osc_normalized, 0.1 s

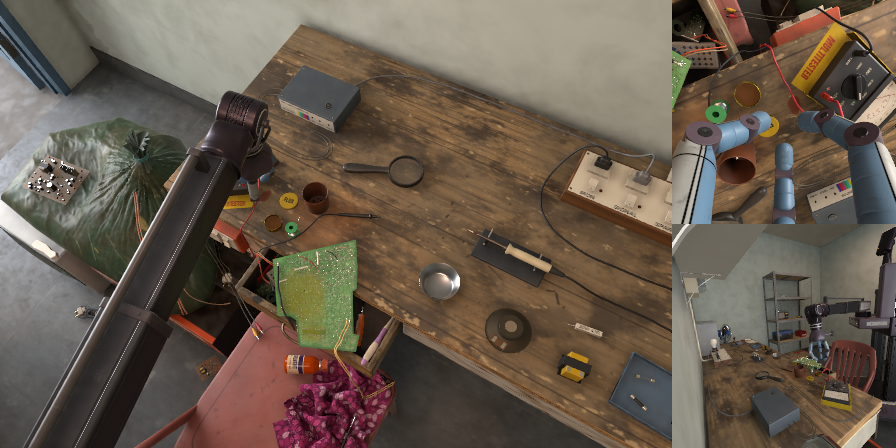R 507 806 123, -13 11 -99, 11 99 10, 29, tips 0 -22 147, 19 11 146, -19 11 146. Camera 631 169 1059, 2 47 -88, 97 -22 -10

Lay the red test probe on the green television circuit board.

[0.029, -0.004, 0.000, -0.030, 0.011, -0.191, 0.30, 0.000, -0.034, 0.000, 0.033, 0.013, 0.000, -0.027, 0.013, 0.000]
